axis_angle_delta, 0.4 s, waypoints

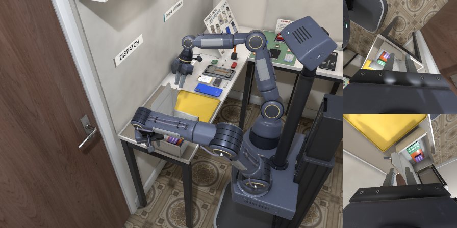R 539 -150 229, 14 40 -91, -82 55 12, 30. L 493 255 215, 5 -26 -96, 88 47 -8, 30. Base. Camera 60 906 1137, 33 -64 -70, -92 -39 -7

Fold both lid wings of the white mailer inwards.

right position: 1.8 -3.0 -2.2; rotation: 0.28 -0.32 0.91 28.1
left position: 8.0 -7.1 0.9; rotation: -0.18 -0.18 -0.97 28.3
base: 0.0 0.0 0.0
